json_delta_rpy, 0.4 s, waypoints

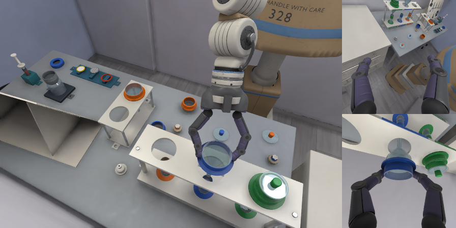R 646 -197 281, 60 10 -80, -16 99 0, 58, tips 0 -39 146, 0 36 147. L 273 338 359, 40 -68 -61, -63 -69 36, 126, tips 0 75 146, 0 -74 147. Base. Camera 859 -237 688, -57 -17 -80, -27 96 -2

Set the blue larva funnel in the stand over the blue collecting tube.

{"right": {"position": {"x": -0.1, "y": 0.2, "z": -21.8}, "rotation": {"roll": 0.0, "pitch": -0.4, "yaw": 0.3}, "grip": 0.34, "thumb": {"thumb_x": 0.0, "thumb_y": 13.5, "thumb_z": -2.0}, "index": {"index_x": 0.0, "index_y": -20.0, "index_z": -4.0}}, "left": {"position": {"x": 0.0, "y": 1.1, "z": -0.3}, "rotation": {"roll": -0.1, "pitch": 0.0, "yaw": 0.0}}, "base": {"forward": -0.1, "left": -0.2, "turn_left": 0.0}}
